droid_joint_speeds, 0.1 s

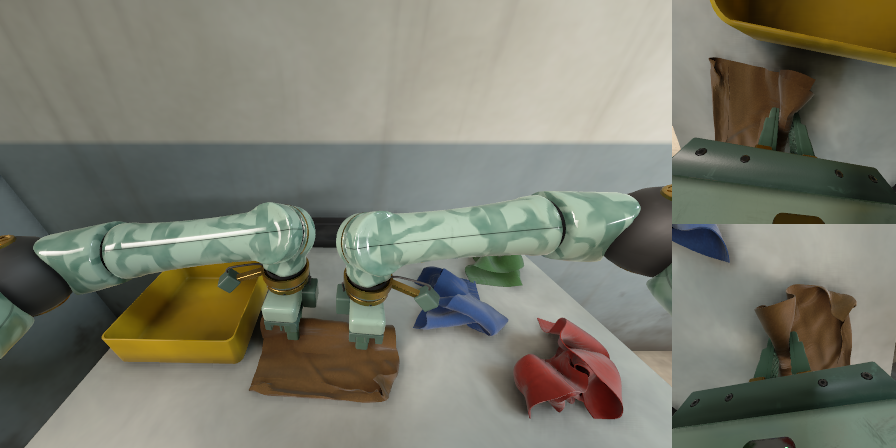R joints 117 21 -101 110 126 -96 31, 461 -46 864, 1 0 -100, -100 9 -1, 15. L joints 104 27 -87 109 127 -114 25, 477 75 866, 0 0 -100, 100 -8 0, 15. Torso joints 189. Base. Head 0 32. Camera 226 0 1243, 85 0 -52, 0 -100 0

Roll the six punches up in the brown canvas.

[0.02, 0.00, 0.01, -0.01, 0.03, -0.01, -0.01, 0.92, 0.02, 0.00, 0.00, -0.01, 0.02, -0.01, -0.01, 0.93, 0.000, 0.000, 0.000, 0.00, 0.00, 0.00]
